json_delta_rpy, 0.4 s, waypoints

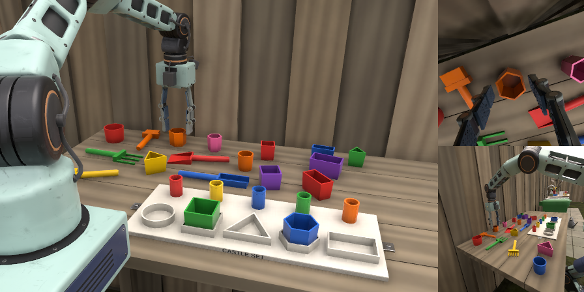R 676 40 821, 0 0 -100, -7 -100 0, 62. Base. Camera -315 -345 1202, 89 23 -39, 26 -97 1

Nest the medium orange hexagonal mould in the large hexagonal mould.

{"arm": {"position": {"x": 0.1, "y": 0.1, "z": 0.5}, "rotation": {"roll": 0.0, "pitch": 0.0, "yaw": 0.5}, "grip": 0.30}, "base": {"forward": 0.0, "left": -0.1, "turn_left": 0.0}}
